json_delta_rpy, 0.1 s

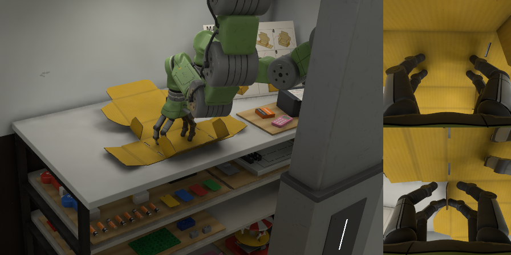R 544 -103 62, 13 0 -99, -3 100 -1, 36, tips 19 -26 147, 18 26 147, -18 7 141, -18 -7 141. L 467 35 17, 1 0 -100, -1 100 0, 86, tips 18 51 146, 18 -51 147, -18 -51 146, -18 50 146. Base. Camera -706 965 826, 68 -58 -45, -62 -78 8

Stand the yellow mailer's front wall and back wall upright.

{"right": {"position": {"x": -7.1, "y": -0.4, "z": 0.9}, "grip": 0.29}, "left": {"grip": 0.72}}
